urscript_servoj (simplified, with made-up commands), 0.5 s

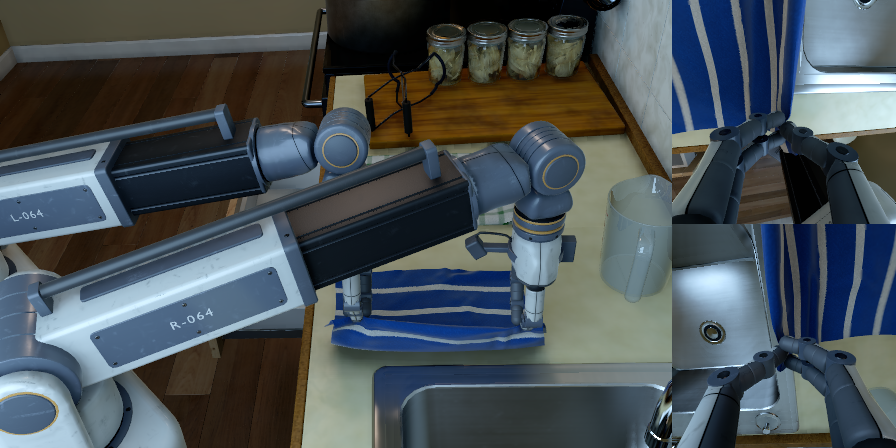R joints 27 100 170 -2 -100 -69, 566 -440 1012, -2 -3 -100, 75 66 -3, 0, tips 0 -5 143, 12 3 144, -12 7 145. L joints -46 100 155 10 -98 90, 420 -271 1017, -11 -14 -98, -73 -67 17, 0, tips 0 4 143, 12 -7 146, -12 -5 145. Torso joints 649. Camera -27 -782 1693, 50 61 -61, 73 -67 -7
right: servoj([0.4658, 1.7380, 0.170, -0.0361, -1.7406, -1.1971])
right: rq_move(255)
right: set_thumb([0.000, -0.005, 0.143])
right: set_index([0.012, 0.003, 0.144])
right: set_middle([-0.012, 0.007, 0.145])
left: servoj([-0.7988, 1.7442, 0.155, 0.1779, -1.7167, 1.5711])
left: rq_move(255)
left: set_thumb([0.000, 0.004, 0.143])
left: set_index([0.012, -0.007, 0.146])
left: set_middle([-0.012, -0.005, 0.145])
set_torso([0.649])

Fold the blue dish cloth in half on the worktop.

right: servoj([0.4748, 1.7185, 0.167, -0.0502, -1.7251, -1.2074])
right: set_thumb([0.000, 0.001, 0.139])
right: set_index([0.012, -0.001, 0.142])
right: set_middle([-0.012, -0.001, 0.142])
left: servoj([-0.8111, 1.7240, 0.153, 0.1849, -1.6920, 1.5808])
left: set_thumb([0.000, -0.004, 0.139])
left: set_index([0.012, 0.002, 0.142])
left: set_middle([-0.012, 0.000, 0.143])
